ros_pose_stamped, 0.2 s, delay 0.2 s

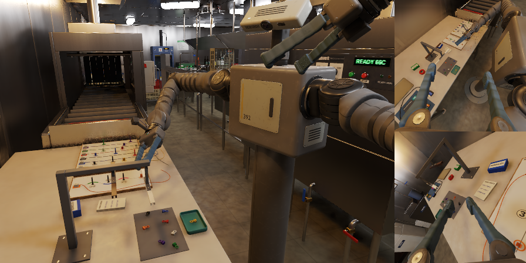R 443 -224 122, 63 67 -39, 46 -73 -51, 32. L 286 235 476, 20 -75 -64, -98 -14 -14, 124. Camera 771 607 501, -54 -79 -29, -82 57 -1
right_pose: {position: {x: 0.4434, y: -0.2237, z: 0.1220}, orientation: {x: -0.828, y: -0.093, z: -0.422, w: 0.358}}
right_gripper: {position: 0.0319}
left_pose: {position: {x: 0.2857, y: 0.2351, z: 0.4762}, orientation: {x: 0.662, y: -0.616, z: 0.361, w: 0.227}}
left_gripper: {position: 0.1240}

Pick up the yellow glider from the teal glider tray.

right_pose: {position: {x: 0.4540, y: -0.1997, z: 0.1019}, orientation: {x: -0.860, y: -0.040, z: -0.399, w: 0.314}}
right_gripper: {position: 0.0269}
left_pose: {position: {x: 0.2857, y: 0.2352, z: 0.4762}, orientation: {x: 0.662, y: -0.616, z: 0.361, w: 0.227}}
